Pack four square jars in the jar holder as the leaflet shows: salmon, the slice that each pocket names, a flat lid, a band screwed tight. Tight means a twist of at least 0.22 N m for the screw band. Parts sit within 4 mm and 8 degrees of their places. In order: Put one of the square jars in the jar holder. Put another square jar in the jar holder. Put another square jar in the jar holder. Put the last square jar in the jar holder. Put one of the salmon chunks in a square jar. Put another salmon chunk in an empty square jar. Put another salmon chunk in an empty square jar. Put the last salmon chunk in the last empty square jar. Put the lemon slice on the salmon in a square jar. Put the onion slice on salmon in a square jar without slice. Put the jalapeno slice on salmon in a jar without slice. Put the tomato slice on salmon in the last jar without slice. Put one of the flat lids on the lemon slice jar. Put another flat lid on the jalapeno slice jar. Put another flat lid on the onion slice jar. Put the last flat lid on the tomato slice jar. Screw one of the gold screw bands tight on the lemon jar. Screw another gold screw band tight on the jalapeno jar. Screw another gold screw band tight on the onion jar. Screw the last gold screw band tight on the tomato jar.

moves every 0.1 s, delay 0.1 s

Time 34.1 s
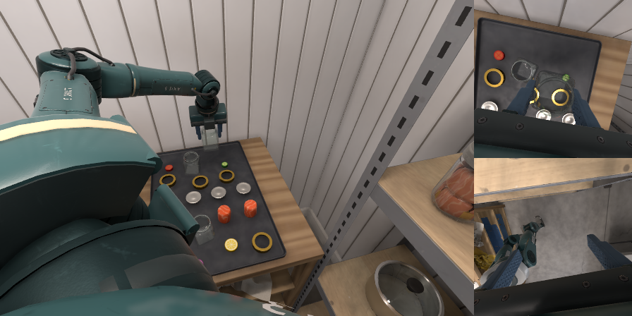C543 R583554159500600500533500406110e531525113 L479619409495597526598500517058e430542345 E550542

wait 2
B499500500
B493503500
B483509500
B470516500
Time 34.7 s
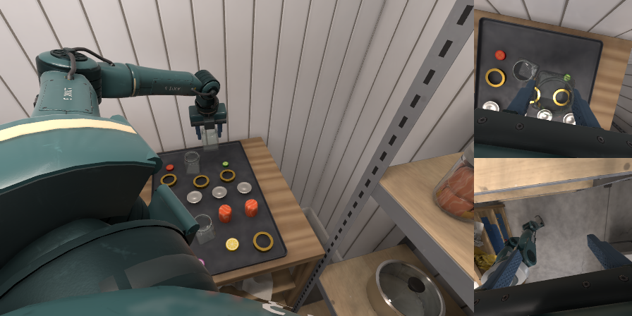C543 R583554159500600500533500406110e531525113 L479619409495597526598500517058e430542345 E550542

L497500500500500499500 B460521500
B452525500
L499499499 B448527500
B447527500
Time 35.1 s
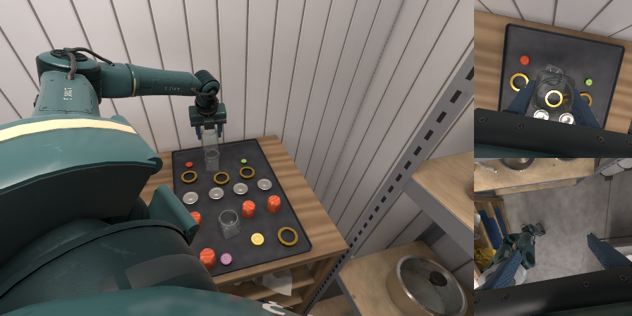C543 R583554159500600500533500406110e534525114 L479619409496597525598500517058e433542345 E550542

B449526500
B454523500
B461520500
B472515500
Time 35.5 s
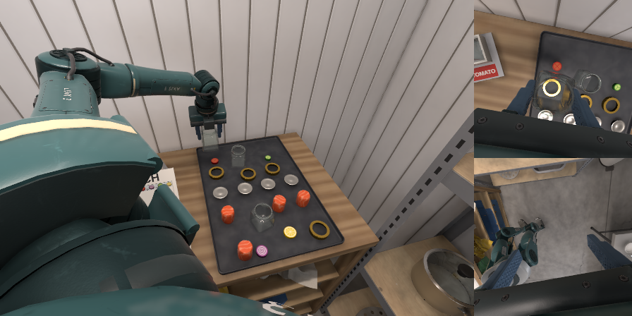C543 R583553159500600500533500406110e534525113 L479619409496597526598499517058e433542345 E550542

B484508500
B494502500
hold
hold
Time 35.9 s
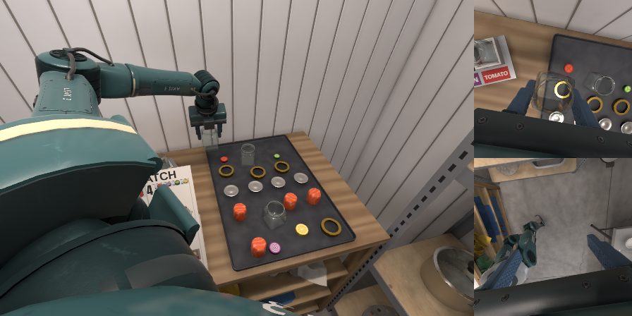C543 R583553159500600500533500406110e531525113 L479619409496597526598499517058e430542345 E550542

hold
hold
hold
hold
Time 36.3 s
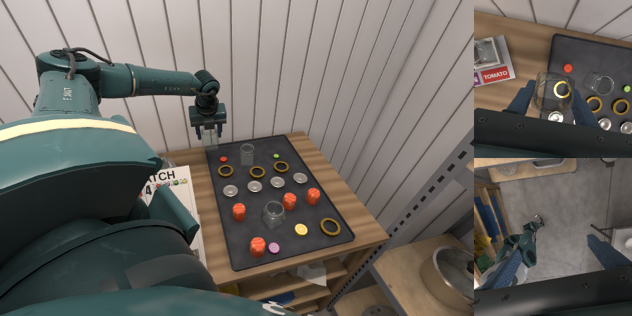C543 R583553159500600500533500406110e531525113 L479619409496597526598500517058e430542345 E550542

L493499497500499500500
L483500494500498500500
L469500490500496500500
L458499486500494500500
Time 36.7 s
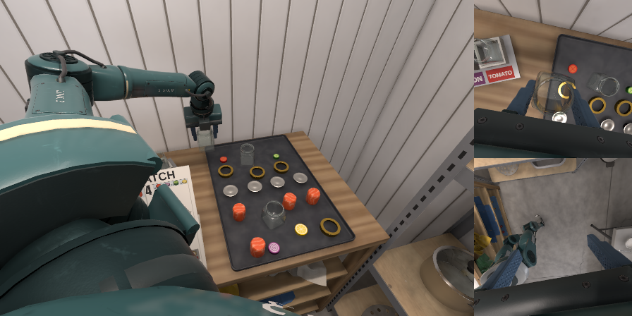C543 R583554159500600500533500406110e531525113 L476619407495597525598500519058e427542343 E550542

L452499484500493500500
L450500484500493500500
L450500483500493500500e470509468
L451500483499493500500e473510467
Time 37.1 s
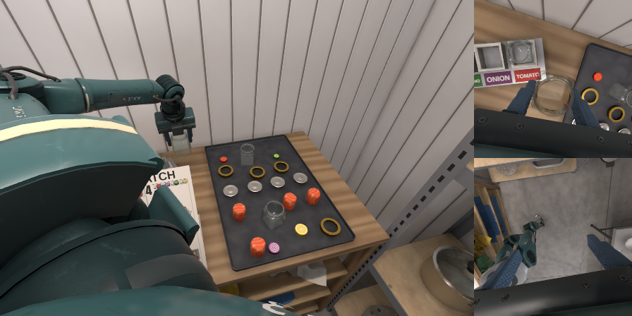C543 R583554159500600500533500406110e531525113 L455619401493596525596499529058e413545331 E550542

L451500484499493500500e477509468
L450500484500493500500
L450500483500492500500
L450500483500492501500
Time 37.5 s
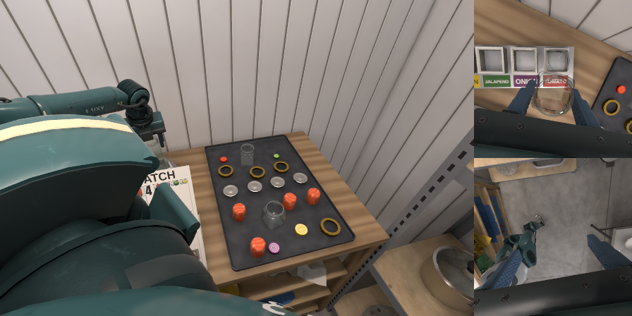C543 R583554159500600500533500406110e531525113 L430619394490597524592499540058e402549317 E550542

L451501484500493501500e487503471
L451503484500493500500e489505472
L450508484500493500500e492505477
L453513484500494500500e494504481
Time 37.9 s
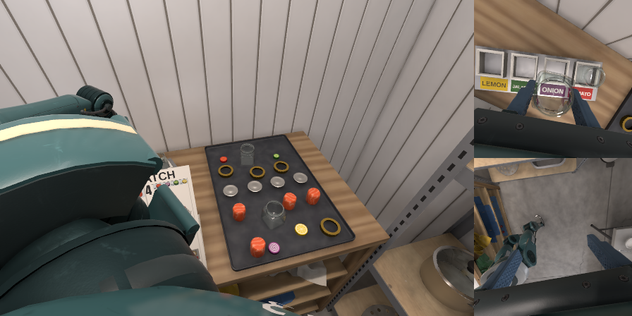C543 R583553159500600500533500406110e531525113 L407620387488597523586499550058e396550304 E550542

L460522486500494500500e497507488
L468529489500495501500
L481526494
L492518497500499500500
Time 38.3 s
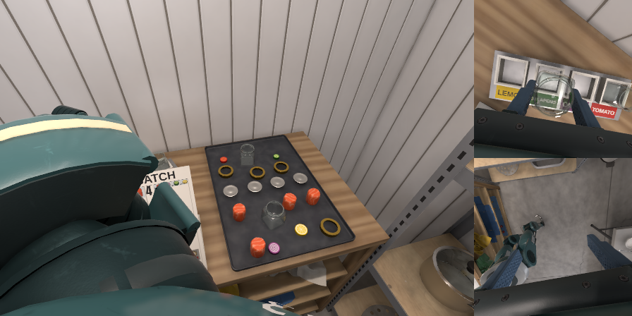C543 R583554159500600500533500406110e531525113 L392630382486597521582500557058e394553298 E550542

L499508499
L500502500
hold
hold
hold
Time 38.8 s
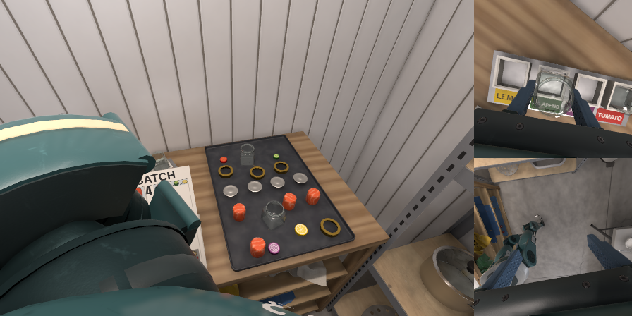C543 R583554159500600500533500406110e531525113 L390635381486597521582500558058e394555299 E550542

hold
L501499500
hold
L501499500
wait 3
L500505500
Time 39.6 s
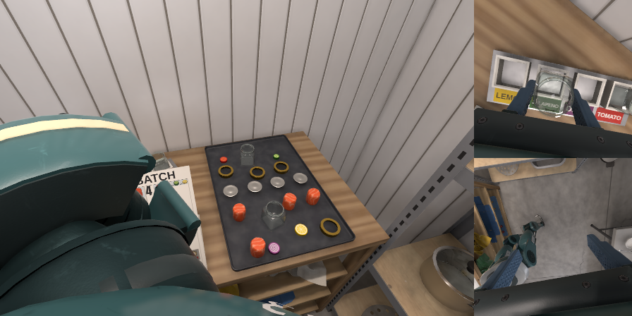C543 R583554159500600500533500406110e531525113 L390635381486597521582500558058e394555299 E550542

L500510500
L500515500
L500518499e503510503
L500517499
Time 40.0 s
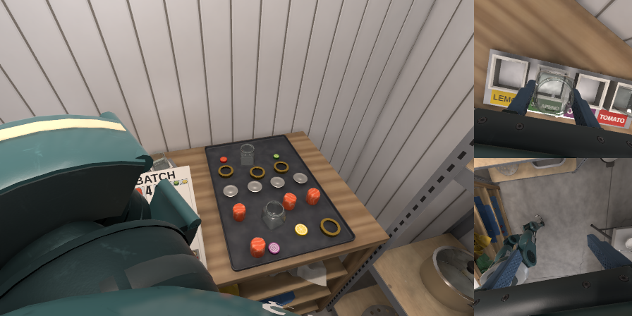C543 R583554159500600500533500406110e531525113 L390639381486597521582500557058e395556300 E550542

L501515499
L500512500
L500510500
L501505500
